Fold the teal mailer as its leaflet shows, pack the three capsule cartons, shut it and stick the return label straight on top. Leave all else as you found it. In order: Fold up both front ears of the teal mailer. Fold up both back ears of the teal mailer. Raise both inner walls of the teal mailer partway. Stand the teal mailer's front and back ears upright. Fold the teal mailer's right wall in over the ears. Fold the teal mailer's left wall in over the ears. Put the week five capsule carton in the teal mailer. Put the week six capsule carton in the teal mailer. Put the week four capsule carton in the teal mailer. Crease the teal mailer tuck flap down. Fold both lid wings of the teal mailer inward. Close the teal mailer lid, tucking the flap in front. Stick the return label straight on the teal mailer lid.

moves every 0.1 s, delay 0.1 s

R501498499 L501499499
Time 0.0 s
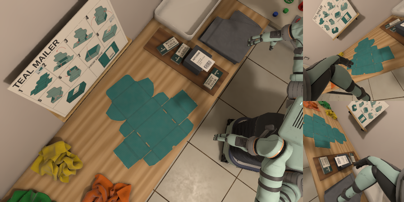C577 R626725362500600500404500526080t513490603i518589604m503590605e691732389 L578722259500600500597500474081t513510603i518411604m503410605e603714187

R502495499 L502496499
R503490498e501492499 L503490498e506489498
R504484498501500501500e505484499 L504483498500500501500e511479496
R506478497e508477498 L506477498e512474496
R505475498500500501500e507474497 L504476498501500501500e510474498
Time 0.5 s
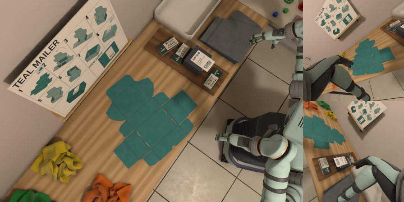C577 R626720362499600501403499526080t513490603i518589604m503590605e692728388 L578717258499600500597501474081t513510603i518411604m503410605e606709186

R502472499e504472497 L501473499e510473500
R500474499e504472497 L500475499e509473501
R499478499e507473497 L500478499e508475500
R501479498e507474497 L500479499e507477500
R501478498e505475498 L501479499e506478501
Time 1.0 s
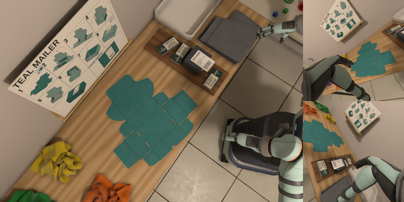C577 R627707362499600500403499526080t513490603i518589604m503590605e697713387 L579703258499600501597501474081t513510603i518411604m503410605e613693185

R501478499e505475498 L501479499e506478501
R501480499e506476498 L501481499e506478501
R500480499e505476498 L500481499e505479501
R500479499e504476498 L500479499e505479501
R500479499e504476498 L500479499e505478502
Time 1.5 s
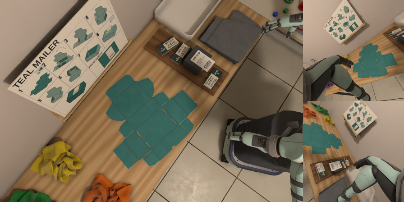C577 R627694362499600500403499526080t513490603i518589604m503590605e701696385 L579691258499600501597501474081t513510603i518411604m503410605e618677185

R500480499e503476498 L500481499e505479502
R500479499e502476497 L500480499500500500500e505479502
R500479499e501477497 L500480498e505480502
R500481499500500500500e501479498 L500482499e504481502
R499481499e500479498 L499482499500500500500e503481503
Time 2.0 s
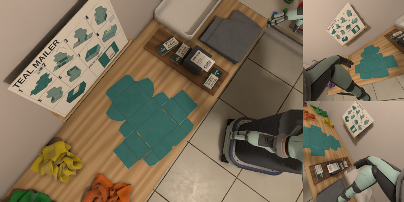C577 R627684362499600500403499526080t513490603i518589604m503590605e703685384 L579681258499600500597501474081t513510603i518411604m503410605e621667185

R499482499e501478498 L499482499e503481503
R499485499500500499500e502480498 L499486499e502483502
R500490499e500485499 L499491499500500499500e501488502
R499496499 L499496499
hold
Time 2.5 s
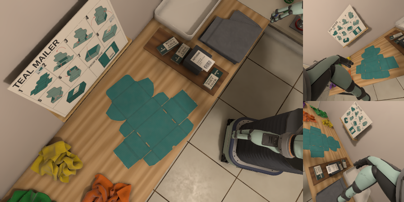C577 R626678362500600500404500526080t513490603i518589604m503590605e704674383 L578675259500600500597500474081t513510603i518411604m503410605e623657186

hold
hold
hold
hold
B501502498
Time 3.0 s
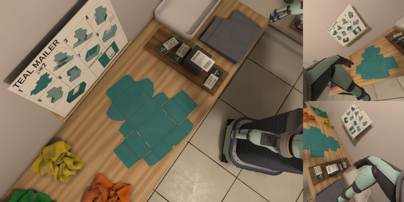C577 R625678362500600500404500526080t513490603i518589604m503590605e704675383 L577675259500600500597500474081t513510603i518411604m503410605e623657186

B504508495
B509514490
B513520486
B516527482
B519533478
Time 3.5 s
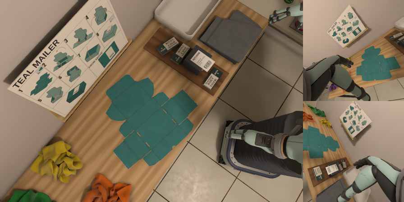C577 R623678360500600500405500530080t513490603i518589604m503590605e702674379 L572675258500600500596500471081t513510603i518411604m503410605e616657184

B522537474
B525541471
B528546468
B531550465
B533553463
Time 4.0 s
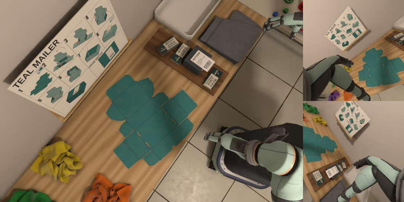C577 R616678351500600500408500540080t513490603i518589604m503590605e697675362 L554674256500600500592500460081t513510603i518411604m503410605e591657177

B535555461
B536557460
B537559459
B537559458
B537559458
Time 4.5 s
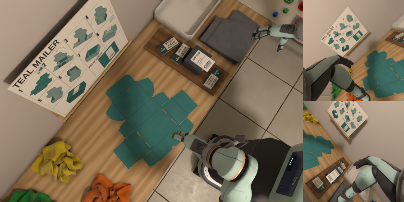C577 R604678341500600500416500554080t513490603i518589604m503590605e686675339 L527675256500600500584500446081t513510603i518411604m503410605e553657173

B536558459
B535556461
B534555462
B532552464
B530548466
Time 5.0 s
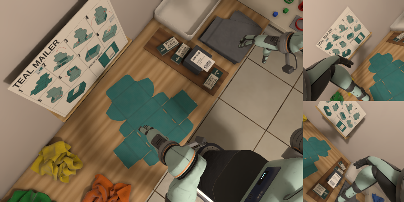C577 R590678332500600500425500566080t513490603i518589604m503590605e671675318 L501675261500600500575500434081t513510603i518411604m503410605e513657175

B528544469
B525540472
B521535475
L503498500 B518530479
B515524483
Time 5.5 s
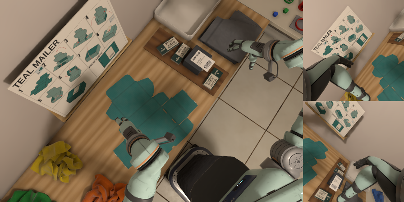C577 R579678328500600500433500574080t513490603i518589604m503590605e658675304 L483675267501600500567500426081t513510603i518411604m503410605e485657180

B511518487
B507512492
B503506496
hold
hold
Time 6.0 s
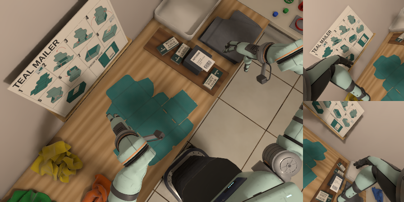C577 R576678327500600500436500577080t513490603i518589604m503590605e653675299 L477675269501600500564500424081t513510603i518411604m503410605e474657183

hold
hold
hold
hold
hold
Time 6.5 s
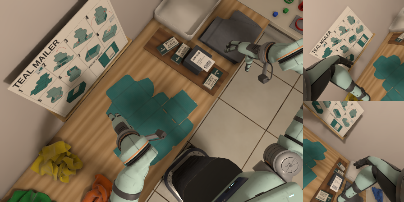C577 R576678327500600500436500577080t513490603i518589604m503590605e653675299 L478675269500600500564500424081t513510603i518411604m503410605e474657183

hold
hold
R500503499e497505503 L500503499e498505503
R498511500e495515506 L498512500e496513504
R498517501e494522507 L498518500e495520505
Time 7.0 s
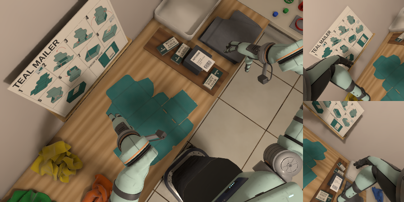C577 R577679327500600500436500577080t513490603i518589604m503590605e653675300 L478676269500600500564500424081t513510603i518411604m503410605e474658184

R499516500e494522506 L499515500e496519504
R501507497e496515504 L501507498e498511502
R503498495 L503498495
hold
L502497496
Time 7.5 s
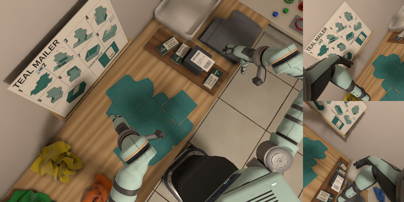C577 R577685327500600500436500577080t513490603i518589604m503590605e652684302 L478682269500600500564500424081t513510603i518411604m503410605e472664184

R500499499
hold
hold
Li499500500m500511500
Li497500500m500533492
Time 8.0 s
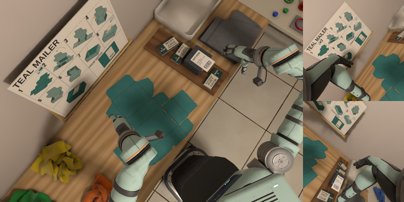C577 R576685327500600500436500577080t513490603i518589604m503590605e652684302 L478682270500600500564500424081t513510603i518411604m503413605e472664184

Li496500500m501548473
Li496500500m502540461
Lm502521466
hold
Lm500501493
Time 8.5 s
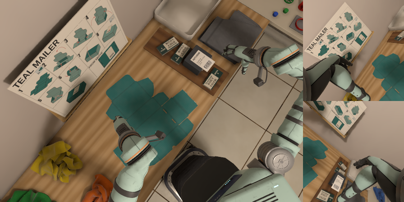C577 R577685327500600500436500577080t513490603i518589604m503590605e652684302 L478682269500600500564500424061t513510603i513412604m505463567e472664184

hold
hold
Ri499500500m500489500
Ri497500500m500467492
Ri496500500m501452473
Ri496500500m502460461
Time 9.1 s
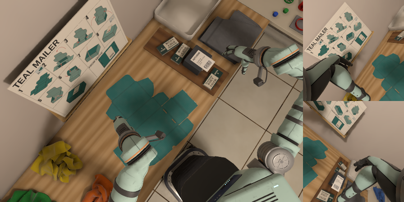C577 R577685327500600500436500577075t513490603i516589604m503567602e652684302 L478682269500600500564500424060t513511603i513412604m505463563e472664184

Rm502479466
Rm501494481
hold
hold
R496516490500492501500t500504501i500495501m500500499 L504517492501508500500t500496501i500505501
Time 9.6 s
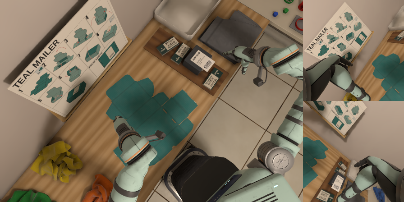C577 R577685327500600500436500577060t513490603i513588604m505537563e652684302 L478682269500600500564500424060t513511603i513412604m505463563e472664184

R492533482500484502500t500508500i500490497 L507535485503516500500t500492500i500510497
R491538479501481503500t500511497i500488492 L508540482503518500500t500489496i500512492
R491538479500481503500t500513490i500491489 L507540482503518499500t500487490i500509489
R491539480500481503500t500512487i500492488 L508540483503519499500t500487487i500508488
R491539480500481503500t500509490i500497494 L509540484503519500500i500503494
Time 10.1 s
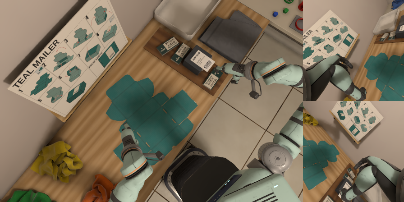C577 R572704318496600500416497554037t513504599i513573597m505537562e661688298 L482701262501600505540504408038t513496598i513427597m505463563e462676173

R492539480500481503500t500504494i500496496 L508540484502519500500i500504496
R492539481500481503500t500502499i500499499 L508540484502519499500t500498499i500501499
R491539481500481503500t500505501i501493498m500500498 L508540484503518499500t500495500i501507498m500500498
R491539480499481503500t500502499i500498499m500500499 L508540484503518499500t500498500i500502500m500500499
R491539480499481503500t500500499i500501500m500500501 L508540484502518499500t500500499i500499500m501500500
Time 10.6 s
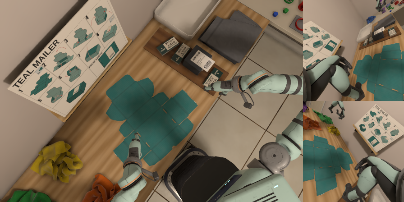C577 R566726308491600498403491521026t513512592i513565591m505537562e666690294 L486725254503599510505510401026t513488591i513435591m505463562e456691160

R492539481500482503500m500500501 L508540484502518500500m500500501
R492538481500482503500 L508540484503519500500i500498500
R492538481500481503500 L508540484503519500500
R491538481500481503500 L508540484502518500500
R491539481500481503500e484524517 L508541484502518500500
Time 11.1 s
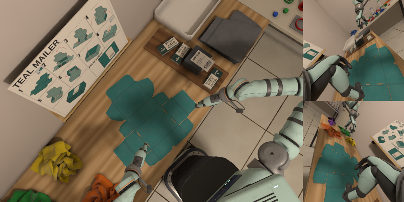C577 R561749298487599494402486485028t513511591i513568591m505537562e662697300 L490748245508599513470515406029t513489590i513432591m505463562e455702150

R492539482501482503500e482525516 L508541485503519500500
R492539481501482503500 L509540485503519500500
R491540481500483503500 L508542486502517500500
R492540484500484503500 L507542487502515500500e500525502
R494541486501487502500 L507541490502513500500e500525504
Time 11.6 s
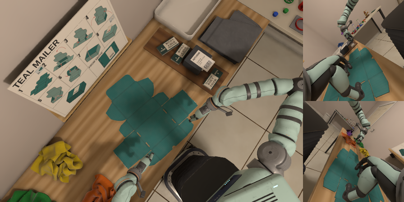C577 R555772288484598489414480453028t513511591i513568591m505537562e653713308 L495772238513598514440519422029t513489590i513432591m505463562e455715146

R495539489501492501500 L506539494502509501500
R496538492500496501500 L505538498501505501500
R497534495 L504534500
R499520498 L503520500
R501505499501500500500 L501505500
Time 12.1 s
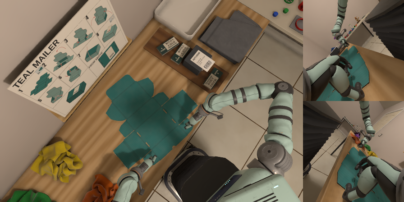C577 R553793283483598487421479443028t513511591i513568591m505537562e646731310 L497793236515598514432521430029t513489590i513432591m505463562e455729148

hold
L501498499
hold
hold
R500497500
L500497499
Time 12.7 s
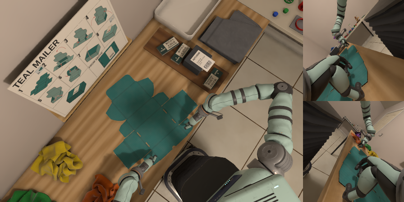C577 R553794283483598488421479443028t513511591i513568591m505537562e646732309 L497794236515598515432521430029t513489590i513432591m505463562e456730149

hold
R501498499
hold
hold
R499505499 L500505500
R499512499 L499511500
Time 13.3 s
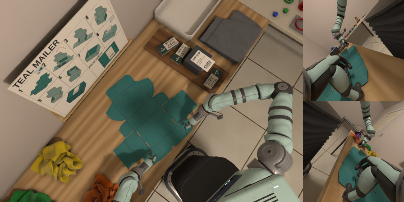C577 R553793283483598488421479443028t513511591i513568591m505537562e646731310 L497793236515598515432521430029t513489590i513432591m505463562e456730149

R500512499 L499512500
R500509499 L500510499
R500505499 L501505499
hold
hold
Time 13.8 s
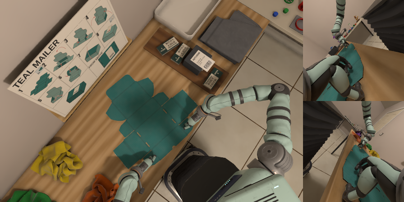C577 R552798283483598488421479443028t513511590i513568591m505537562e645735309 L497798236514598515432520430028t512488590i513432591m505463562e456734149

hold
R499501497 L502501502
R496501495 L504501503t501501500
R495500495 L506501504
R496499495 L506500504
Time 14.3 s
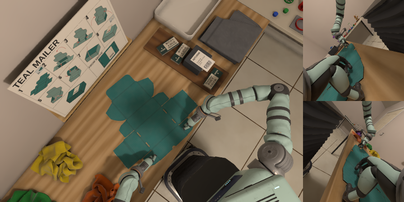C577 R551798282483598488420480443028t513511590i513568591m505537562e644735309 L497798236514598514432520430028t513489590i513432591m505463562e456734150

R497495496 L505495503t501501500
R498489496 L504490502
R498483496498500502500 L504483502502500498500t500498500
R497479495497500504500t500503499 L506479502504500496500t500497499
R495478493494500508500t500504498 L508478503507500493500t500496499
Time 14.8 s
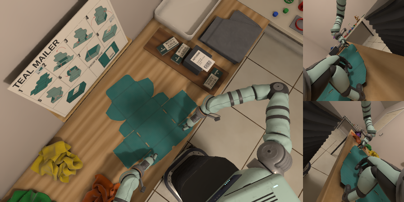C577 R550795282483598487421478443031t513508592i513568591m505537562e643734310 L499795238515598515432521430032t514492592i513432591m505463562e456732151

R493479491491500512500t500505498 L510479505511501490500t500495498
R491482489489500514500 L512482508513501488500t500495498
R488487488489500514500e503524492 L513487511513500487500t501495499e507525496
R485495486491500511500 L516495514510499490500t501496499e506525503
R483502485494500508500t502500500 L518502516507500493500
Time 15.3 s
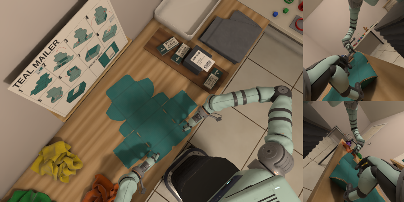C577 R546783277463589474427455448026t512513590i513568591m505537562e648738307 L503783241532589532437545437027t512488590i513432591m505463562e458737146

R481508484 L519508517
R481512484t503493502 L518512517t502507502
R483508485t502495501 L517508515t501505501
R488508485t501496501 L516508511501500499500t501504501
R491512487 L514513507t500504501
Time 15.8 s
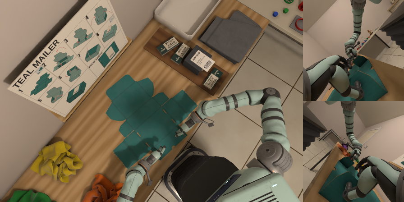C577 R536787270458585469431448451027t514512590i513568591m505537562e640747307 L513787250537585537440552439027t514487590i513432591m505463562e459745154

R494513492501500499500t500498500 L508513505500499501500
R500494503504500494500 L497493500494500506500e487472514
R506471515508500489500t499499500 L484471496489500510500e477439516
R506467529510500488500t499500500e493443519 L470467498489500511500
R503474540508500489500t499501500 L460474502490500509500t500499500
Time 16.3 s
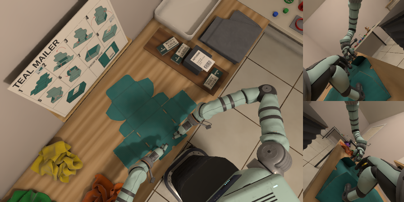C577 R535784272467592477426460447030t514509591i513568591m505537562e633732313 L511784252528592529436540435031t514491591i513432591m505463562e454730161

R495484546506500491500 L455484509492500507500
R488492548505500494500 L453492517495500505500t500498500
R482499548503500496500 L454500524496500503500
R478504547502500498500 L456504527498500503500
R477507546502500498500e469508500 L457506528499500503500e503508530
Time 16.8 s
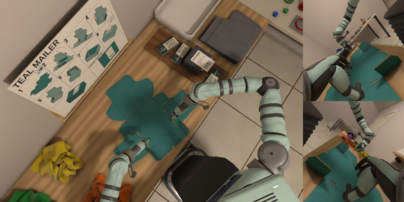C577 R530779299480597485421475444029t513510591i513568591m505537562e625730315 L485779261519597517432525431029t513489591i513432591m505463562e454729169

R478507545502501498500e465507499 L458507527498500502500e505507535
R479509543502501499500e463509496 L460509526499499502500e508510537
R480514538502500499500e460511493 L464514524499499503500
R486524525 L477524516e513521531
R493530512502501500500 L490530509e513525521
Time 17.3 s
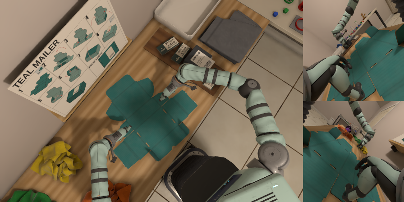C577 R519784321483598486421478443029t513510591i513568591m505537562e609733314 L465784274516598515431522430029t513489591i513432591m505463562e457732184

R498520503502501500500 L497520503
hold
hold
hold
L501500499
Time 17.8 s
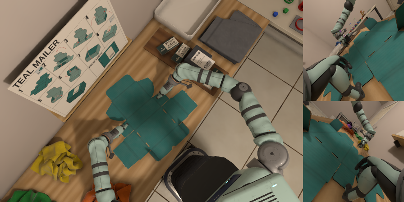C577 R517793324483598487420479443029t513510591i513568591m505537562e604738312 L462793277515598515431521430029t513489591i513432591m505463562e460739189

hold
R500499499 L501500499
hold
R501499498
hold
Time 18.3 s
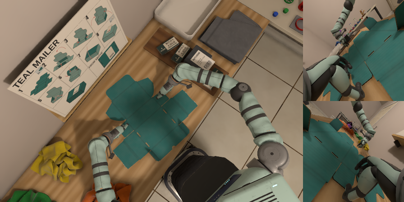C577 R517793324483598488420479443029t513510591i513568591m505537562e604738312 L462793277515598515432521430029t513489591i513432591m505463562e460739189

hold
hold
R501505499 L501505499
R501511499 L501512499
R501512499 L501513500
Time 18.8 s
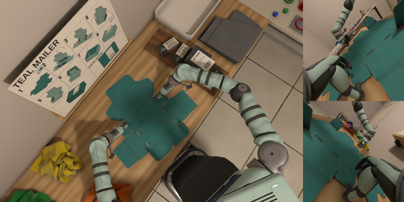C577 R517795324483598488420479443029t513510591i513568591m505537562e604739311 L462796277515598515432521430029t513489591i513432591m505463562e461740189

R500509499 L501509500
R499505497 L503504501
R497502495 L505503502t499500500
R495502495 L506503504
R495501496t501501500 L506502505
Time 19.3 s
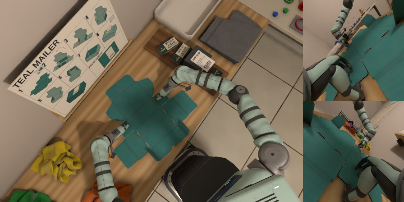C577 R516798323483598488420480443029t512511591i513568591m505537562e602741310 L463798278514598515431520430029t513489591i513432591m505463562e462742191

R497496496 L505498504
R497491496 L505492503
R497483496498500502500t500503499 L505484503502500498500
R497477494497500504500 L506478503504501496500
R495476491494499508500t499505498e501506498 L509476504508501493500t499496498
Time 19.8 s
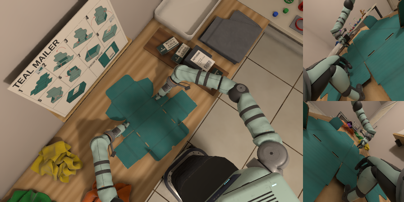C577 R515793323481597486420477444031t513508592i513568591m505537562e603739311 L464793279517597516432523431032t513492592i513432591m505463562e461740190

R492478490491500512500e500516494 L511478506511500490500t499495497e505513498
R490483489489500514500t501505498e498521491 L513482509513500488500t500494497e509521501
R488488487489500514500t501505498e494523489 L514487511513500487500t501495498e512523504
R485496485491500511500e490523487 L517496514510500489500e514523509
R482503484494500508500e486520487 L518504516506500493500t503500499e515521512
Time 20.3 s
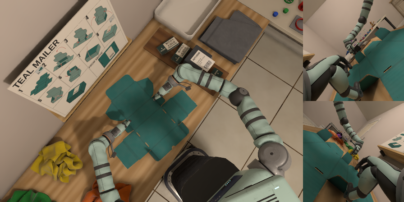C577 R510783318462588473428453449024t512515589i513568591m505537562e604746308 L469783283533588534438547437025t511485589i513432591m505463562e463746188

R482509484t502497501e485515488 L519510516503501496500t503503501
R482513484t503493502e485510490 L519514516t503508502
R483507485499500501500t502495501e486505492 L517507515t502505501
R488507485t501496501 L516507511t501504500
R492512487500500501500t501496500 L514512507t500503500
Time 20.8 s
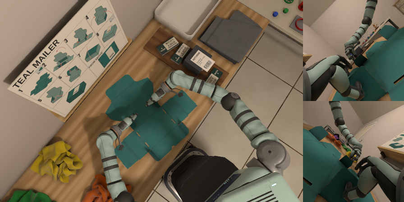C577 R500788310458585469430448451027t514513590i513568591m505537562e597752303 L478788292538585537440553439028t514488590i513432591m505463562e469753194

R495513491501500500500t500497500 L510512504500499501500
R502494499504500494500 L500494498495499505500
R512473506508500489500 L492473488490500510500
R525467509510500488500 L488467476489500511500t499501500
R536472510509500488500t499501500 L487472465490500510500t499500500
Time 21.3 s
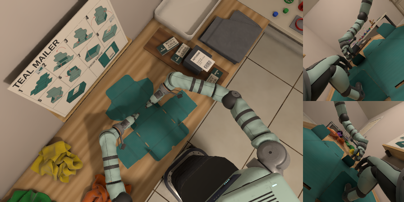C577 R502784310467591476425459447030t514510591i513568591m505537562e598750305 L478785290528592529436540435030t514490591i513432591m505463562e467750194

R543482509506500490500e533477517 L486482458491500508500t499499500
R547492509505500493500 L485492455493501505500
R548500509504499494500 L485501454495501504500e489489465
R548504508502499495500 L486505453496501503500
R549506508502500496500 L487507452496500502500
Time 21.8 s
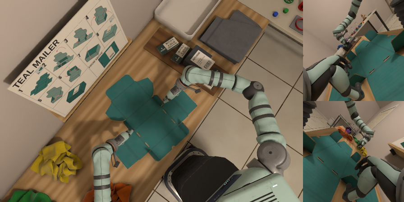C577 R529780315482598488420479444029t513511591i513568591m505537562e623738313 L468780264515598516431522431029t513489591i513432591m505463562e456738170

R549507508502500496500 L487507453496500503500
R545511507502499496500 L488510456496501503500
R539516506502499497500 L490516461496501502500
R526524503501500498500 L493524474
R512528501 L497528488499500501500
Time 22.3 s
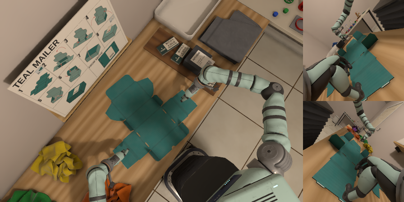C577 R550787318488599492419485443029t513511591i513568591m505537562e639736311 L462787243510599510431515430029t513489591i513432591m505463562e456736155

R505518500500500499500 L500519496
R502505500
L501499499
hold
hold
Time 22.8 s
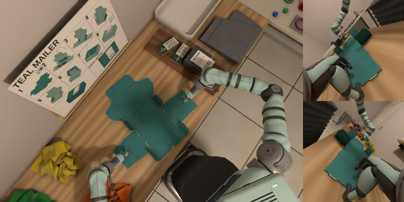C577 R552793319489599492419486443029t513511591i513568591m505537562e640740309 L462794241510599510430514430029t513489591i513432591m505463562e457740153

hold
R500499499 L500498500
L500497500
hold
hold
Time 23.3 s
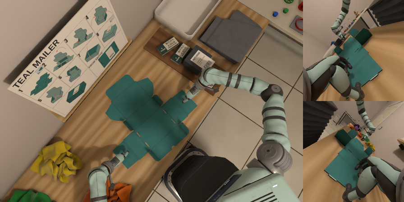C577 R552794319489599492419486443029t513511591i513568591m505537562e640740309 L461793242510599510430514430029t513489591i513432591m505463562e457739154

hold
R500505500 L501506499
R500512499e494505499 L501512499
R500513499 L500512499
R500510499 L501509499
R499505497 L503505501
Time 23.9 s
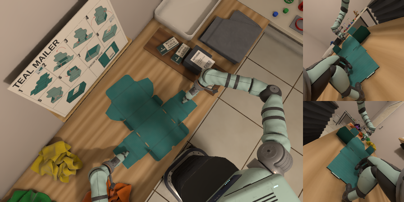C577 R552799319489599491419486443029t513511591i513568591m505537562e639742309 L461798242510599510430514430029t513489591i513432591m505463562e458742154

R497501495 L504501503
R495501495 L505501504
R495500495 L506500504
R496496496t500501500 L505496503
R497491496 L504491503
